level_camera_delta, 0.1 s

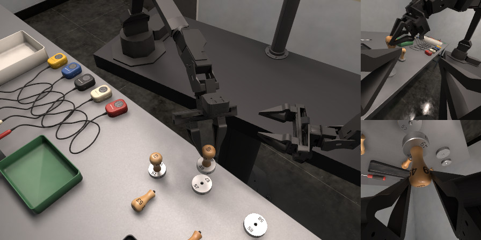R 64 595 405, 12 74 -67, 97 7 24, 33. L 202 577 472, -98 0 20, 20 0 98, 66. Camera 756, 0 76 65, 100 1 0

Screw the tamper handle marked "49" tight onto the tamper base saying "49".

R525520469500492499490 L514500496
